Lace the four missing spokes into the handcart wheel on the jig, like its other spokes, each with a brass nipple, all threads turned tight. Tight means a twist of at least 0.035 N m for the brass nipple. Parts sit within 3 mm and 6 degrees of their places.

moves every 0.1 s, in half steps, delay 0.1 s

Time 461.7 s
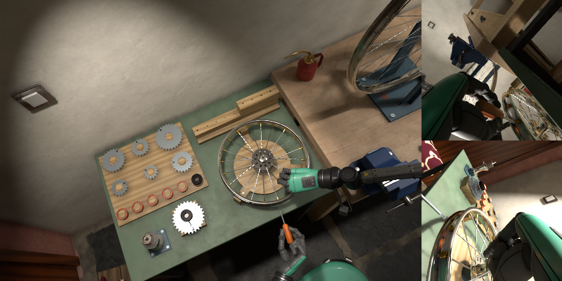C565 R532760325462583540408471472000t521544580i518546624m506544575r490540566l477539560e647688306 L532778285479484596403496478011t515468624i524442625m506442625r490457556l478459551e509750155

R511510515477518483500 L499500502523520415500
R508522512484512488500 L497500500523520415500
R505534507492504493500 L498500499523522415500
R503542503 L500500500523520415500
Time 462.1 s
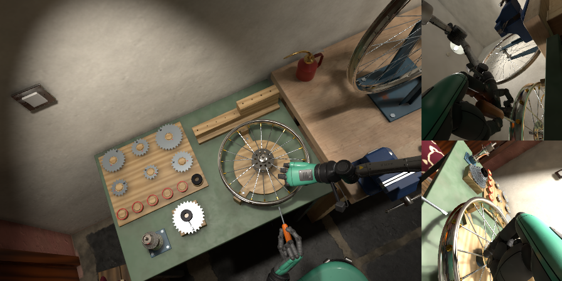C565 R535764327474592531404478486000t521544580i518546624m506544575r490540566l477539560e639676305 L532779285482481596420559497011t515468624i524442625m506442625r490457556l478459551e516755165

R503540503 L502498501521518420500
R509524508 L504498501513510451500
R514508515
R517500520 L501498498500500497500
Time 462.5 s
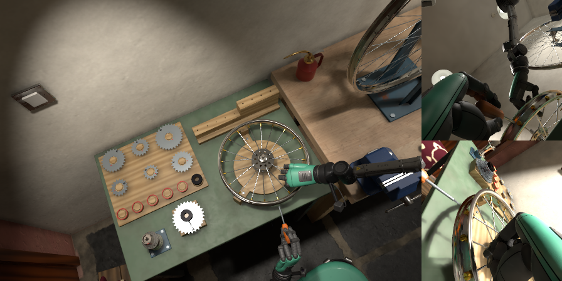C565 R536771328475592531403479486000t521544580i518546624m506544575r490540566l477539560e638682306 L532779285483477596454588513011t515468624i524442625m506442625r490457556l478459551e525759177

R520500525
R521498534500502500500
R520498535
R517500536
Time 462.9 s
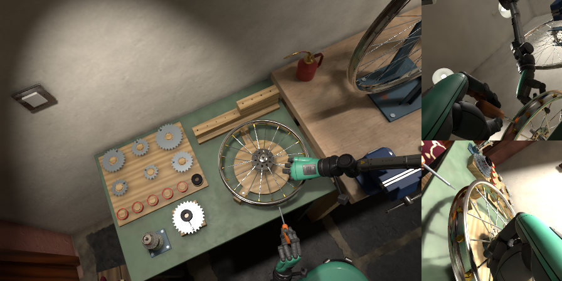C565 R540771334475592531403478486000t521544580i518547624m506544575r490540566l477539560e640682306 L532778285482478596456589513011t515468624i524442625m506442625r490457556l478459551e525759177

R514500536i499502501
R509498532
R506498526i500501500
R504498520
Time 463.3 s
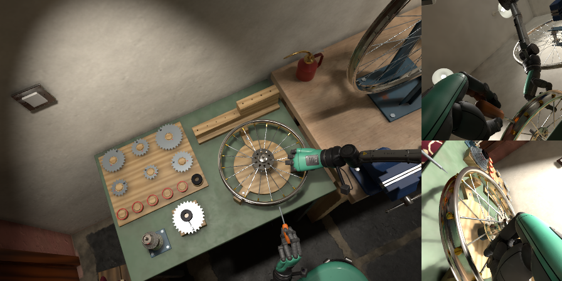C565 R543771342475592531403478486000t521544580i517548625m506544575r490540566l477539560e640682306 L532778285482478596455589512011t515468624i524442625m506442625r490457556l478459551e525759177

R502496513i500498500
R500478506
R500458500
R498448493502498501500i500501500
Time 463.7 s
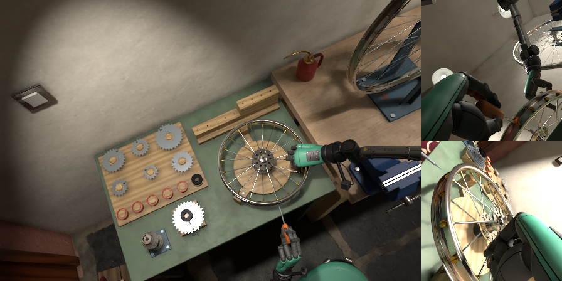C565 R543768345475592531403478486000t521544580i517546624m506544575r490540566l477539560e640680306 L532778285482478596455589512011t515468624i524442625m506442625r490457556l478459551e525759177

R495454485506496502500i500502501
R487472475513490509500i500502501
R480486465521484515500
R479494460524480518500
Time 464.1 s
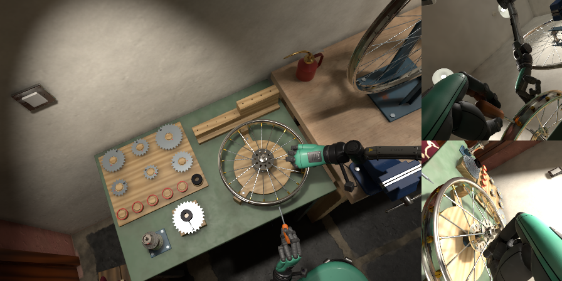C565 R541759341469588536405475479000t521544580i518547624m506544575r490540566l477539560e643676305 L532778285482478596455589513011t515468624i524442625m506442625r490457556l478459551e525759177

R476496461527480518500
R474496459528480519500
R476496458527480521500
R477496459526480519500
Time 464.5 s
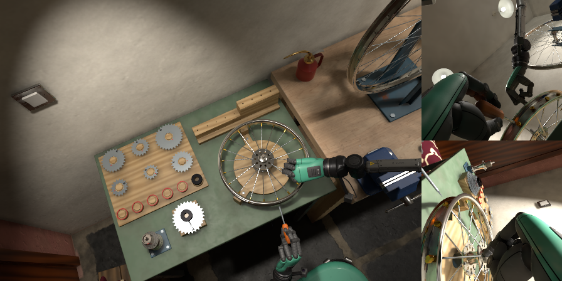C565 R535758333454576545413469462000t521544580i518547624m506544575r490540566l477539560e652691305 L532778285482478596455589512011t515468624i524442625m506442625r490457556l478459551e525759177

R476498461526480519500
R474498462526480519500
R476498461526480519500
R474496459527480521500
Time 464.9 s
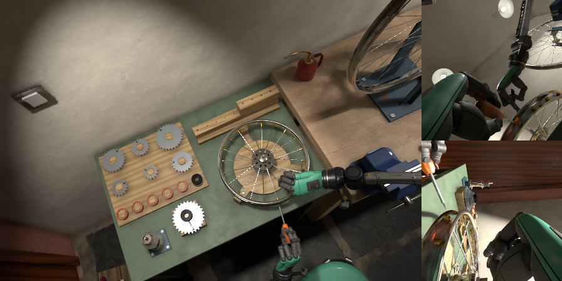C565 R529757323435557550426467441000t521544580i518548624m506544575r490540566l477539560e656708301 L532778285482478596455589512011t515468624i524442625m506442625r490457556l478459551e525759177

R476496464526482519500
R486498477516490512500
hold
hold
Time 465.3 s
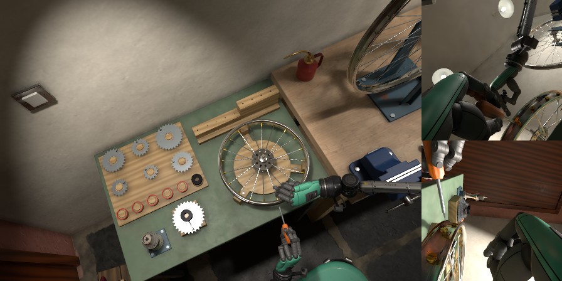C565 R524756317425542550436469430000t521544580i518548624m506544575r490540566l477539560e656720297 L532778285482478596455589512011t515468624i524442625m506442625r490457556l478459551e525759177

hold
L503504505502498504500
L506506511502494507500
L505504512500494506500
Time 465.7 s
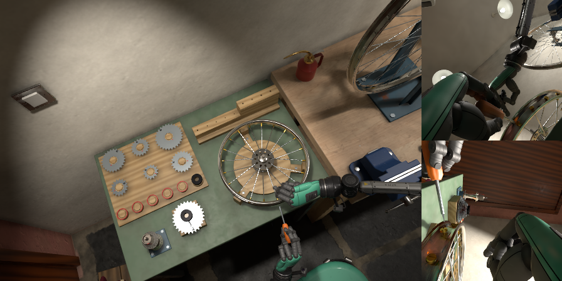C565 R524756317424542550436469429000t521544580i518548624m506544575r490540566l477539560e656721296 L532779286482477595453588513011t515468624i524442625m506442625r490457556l478459551e526759178

L501500508499498504500
L499498504499500504500
hold
hold
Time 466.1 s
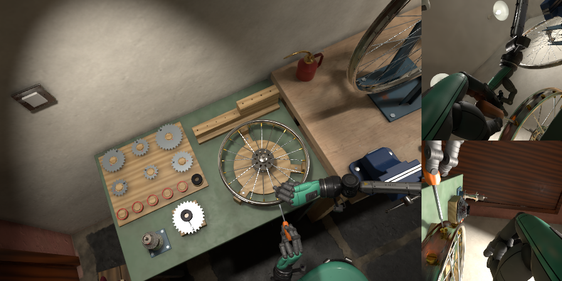C565 R524756317424542550436469429000t521544580i518548624m506544575r490540566l477539560e656721296 L533779287481476595451586511011t515468624i524442625m506442625r490457556l478459551e526759180

hold
L499498502498500499500
L497498503
L497498503
hold
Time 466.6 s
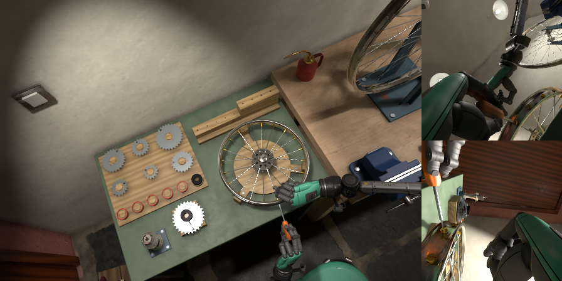C565 R524756317424542550436469429000t521544580i518548624m506544575r490540566l477539560e656721296 L533779288481477595451586511011t515468624i524442625m506442625r490457556l478459551e526759179

hold
hold
L503500500499498502500
hold
L500500500
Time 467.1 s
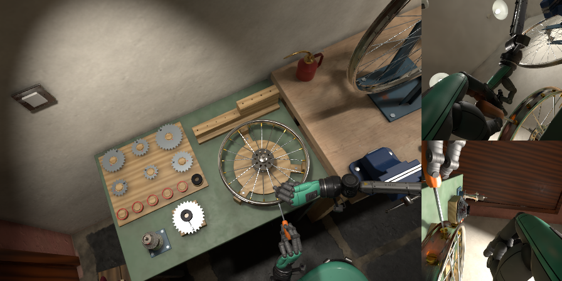C565 R524756317424542550436469429000t521544580i518548624m506544575r490540566l477539560e656721296 L533779288480477595450586510011t515468624i524442625m506442625r490457556l478459551e526759179

L499498502501500498500
L500498503500500500500
L500498500
L498498499499500504500
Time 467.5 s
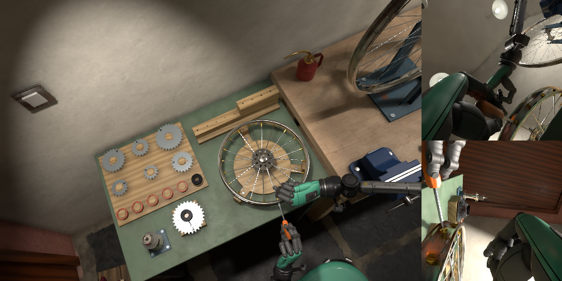C565 R524756317424542550436469429000t521544580i518548624m506544575r490540566l477539560e656721296 L533779288480477595450586510011t515468624i524442625m506442625r490457556l478459551e526759179

hold
hold
L500498503501500498500
hold
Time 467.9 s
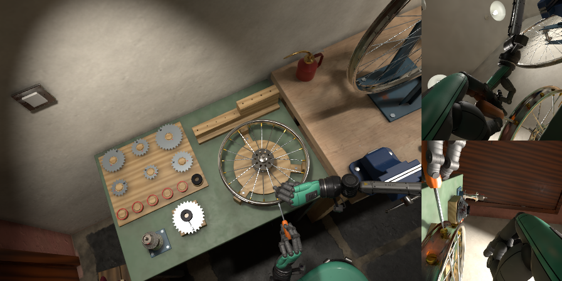C565 R524756317424542550436469429000t521544580i518548624m506544575r490540566l477539560e656721296 L532779288480477595449585510011t515468624i524442625m506442625r490457556l478459551e526759179

L500498503
L500500503499498504500
L500500503497496510500
L499500502494496519500
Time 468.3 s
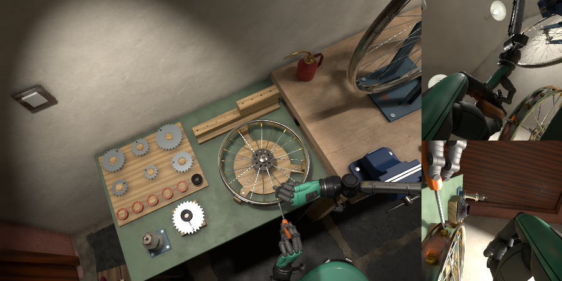C565 R524756317424542550436469429000t521544580i518548624m506544575r490540566l477539560e656721296 L532779289480477595449585510011t515468624i524442625m506442625r490457556l478459551e526759180

L499498502495496522500
L499498502497498516500
hold
hold
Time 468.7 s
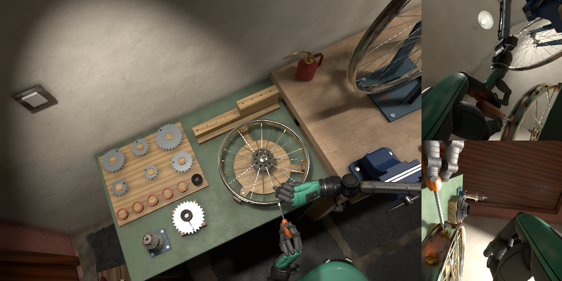C565 R524756317424542550436469429000t521544580i518548624m506544575r490540566l477539560e656721296 L532779289480478595437578505011t515468624i524442625m506442625r490457556l478459551e523758177

L500498500501502490500
L501500498504504480500
L501500498505504478500
L501500498504502483500
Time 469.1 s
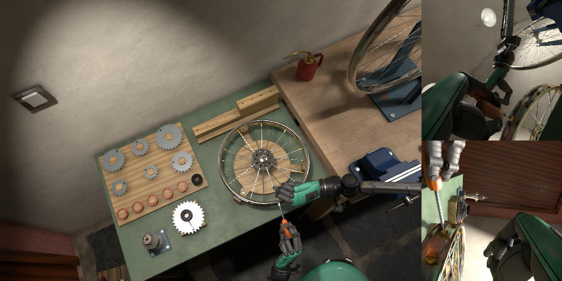C565 R524756317424542550436469429000t521544580i518548624m506544575r490540566l477539560e656721296 L532779289480478596441580506011t515468624i524442625m506442625r490457556l478459551e525759178

L501500498502502491500
hold
hold
L497500500
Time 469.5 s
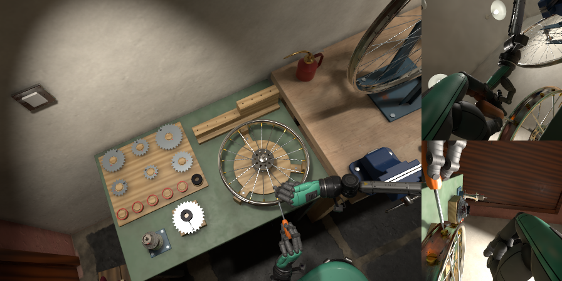C565 R524756317424542550436469429000t521544580i518548624m506544575r490540566l477539560e656721296 L533779289480477595449586510011t515468624i524442625m506442625r490457556l478459551e526759179

L497500503
L497500503501500498500
L499500502501502496500
L500498500501500498500
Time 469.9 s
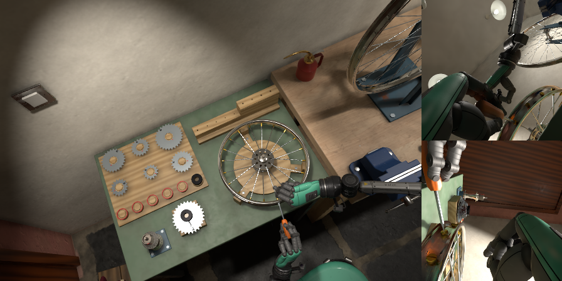C565 R524756317424542550436469429000t521544580i518548624m506544575r490540566l477539560e656721296 L532779289480477595449586510011t515468624i524442625m506442625r490457556l478459551e526759180

L500498500500500503500
L500498500499500504500
L500498500499498504500
L500498500500500500500
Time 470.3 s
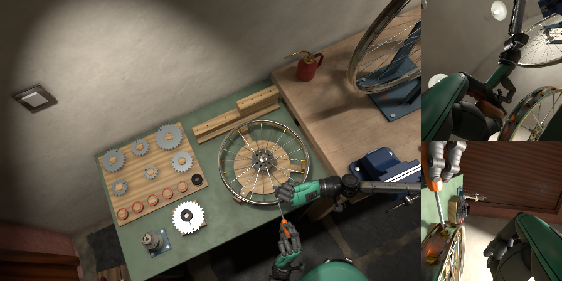C565 R524756317424542550436469429000t521544580i518548624m506544575r490540566l477539560e656721296 L532779289481477595449586510011t515468624i524442625m506442625r490457556l478459551e526759180

L500500500
L500500500499500504500
L500500500497496510500
L499500502496496517500
